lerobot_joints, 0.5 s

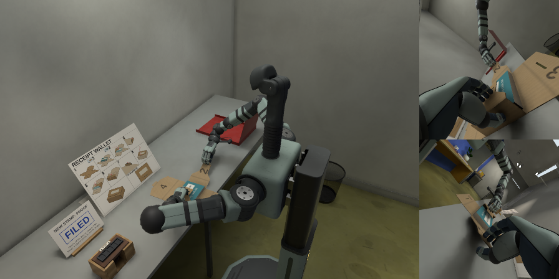R joints 111 53 30 89 -7 -55 -115, 462 -219 58, 0 37 -93, -6 93 37, 21, tips 13 23 104, 17 56 105, 3 56 105, -11 56 102. L joints 102 50 36 116 -17 -7 -105, 429 70 45, 15 -44 -89, -28 84 -46, 44, tips 13 -11 104, 18 -67 105, 4 -68 105, -10 -68 102. Torso joints 695. Base. Camera -199 867 1061, 43 -71 -56, -87 -50 -3
{"right_j1.pos": 110.8, "right_j2.pos": 52.6, "right_j3.pos": 29.5, "right_j4.pos": 89.2, "right_j5.pos": -6.9, "right_j6.pos": -55.1, "right_j7.pos": -115.5, "right_grip.pos": 26, "right_thumb_x.pos": 12.6, "right_thumb_y.pos": 22.7, "right_thumb_z.pos": 104.2, "right_index_x.pos": 17.5, "right_index_y.pos": 55.8, "right_index_z.pos": 105.3, "right_middle_x.pos": 3.3, "right_middle_y.pos": 55.9, "right_middle_z.pos": 105.2, "right_ring_x.pos": -10.5, "right_ring_y.pos": 56.1, "right_ring_z.pos": 102.1, "left_j1.pos": 102.3, "left_j2.pos": 49.5, "left_j3.pos": 35.7, "left_j4.pos": 116.3, "left_j5.pos": -17.0, "left_j6.pos": -6.8, "left_j7.pos": -105.4, "left_grip.pos": 55, "left_thumb_x.pos": 12.5, "left_thumb_y.pos": -10.9, "left_thumb_z.pos": 104.5, "left_index_x.pos": 17.8, "left_index_y.pos": -67.5, "left_index_z.pos": 105.0, "left_middle_x.pos": 3.7, "left_middle_y.pos": -67.7, "left_middle_z.pos": 105.2, "left_ring_x.pos": -10.1, "left_ring_y.pos": -67.9, "left_ring_z.pos": 102.2, "t1.pos": 694.6, "forward.pos": 0.0, "left.pos": 0.0, "turn_left.pos": 0.0}

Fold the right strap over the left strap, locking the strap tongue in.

{"right_j1.pos": 113.5, "right_j2.pos": 43.5, "right_j3.pos": 25.3, "right_j4.pos": 93.6, "right_j5.pos": 2.5, "right_j6.pos": -40.8, "right_j7.pos": -118.6, "right_grip.pos": 26, "right_thumb_x.pos": 12.7, "right_thumb_y.pos": 23.1, "right_thumb_z.pos": 104.3, "right_index_x.pos": 17.5, "right_index_y.pos": 56.2, "right_index_z.pos": 104.9, "right_middle_x.pos": 3.3, "right_middle_y.pos": 55.9, "right_middle_z.pos": 104.9, "right_ring_x.pos": -10.5, "right_ring_y.pos": 56.4, "right_ring_z.pos": 102.1, "left_j1.pos": 102.2, "left_j2.pos": 49.5, "left_j3.pos": 35.7, "left_j4.pos": 116.3, "left_j5.pos": -17.0, "left_j6.pos": -6.8, "left_j7.pos": -105.3, "left_grip.pos": 54, "left_thumb_x.pos": 12.9, "left_thumb_y.pos": -10.8, "left_thumb_z.pos": 104.5, "left_index_x.pos": 17.9, "left_index_y.pos": -67.7, "left_index_z.pos": 105.0, "left_middle_x.pos": 2.9, "left_middle_y.pos": -66.9, "left_middle_z.pos": 105.2, "left_ring_x.pos": -10.2, "left_ring_y.pos": -68.0, "left_ring_z.pos": 102.3, "t1.pos": 694.7, "forward.pos": 0.0, "left.pos": 0.1, "turn_left.pos": 0.0}
